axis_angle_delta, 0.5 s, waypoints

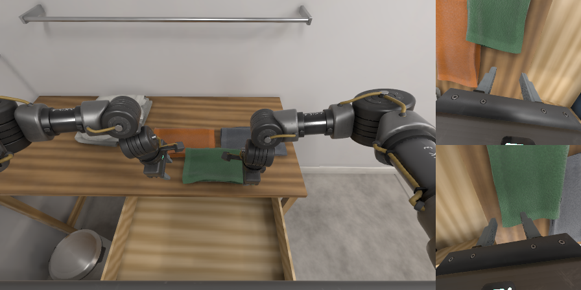R 484 -101 877, 20 4 -98, 98 -1 20, 50. L 487 178 919, 20 -13 -97, -98 1 -20, 51. Base. Head 0 52. Camera 125 2 1521, 61 0 -79, 0 -100 0

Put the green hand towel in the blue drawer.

right position: -0.1 0.0 -0.3; rotation: -0.58 0.80 -0.15 2.7; gripper: 5.0
left position: 0.3 -5.4 -2.7; rotation: 0.87 0.44 0.22 5.0; gripper: 4.8
base: 0.0 0.0 0.0
